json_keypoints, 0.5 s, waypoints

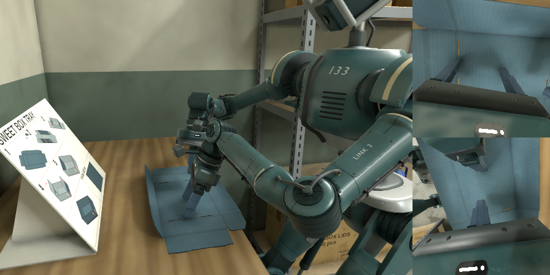R 420 -167 55, 21 25 -95, 98 -5 20, 0. L 462 -41 17, 40 -9 -91, -21 -98 0, 90. Base. Camera 618 655 410, -27 -92 -29, -96 28 0
{"right": {"points": [394.7, -197.4, 168.8, 409.7, -166.7, 53.3, 429.3, -167.7, 57.3]}, "left": {"points": [413.3, -30.6, 126.2, 449.8, -94.8, 16.8, 473.2, 12.5, 16.8]}, "base": [0.0, 0.0, 0.000]}

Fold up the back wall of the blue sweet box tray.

{"right": {"points": [306.5, -171.7, 163.8, 306.2, -159.0, 44.0, 326.4, -160.9, 45.5]}, "left": {"points": [412.6, -31.6, 138.2, 445.9, -94.9, 27.2, 469.3, 12.6, 27.5]}, "base": [-0.3, 0.0, 0.000]}
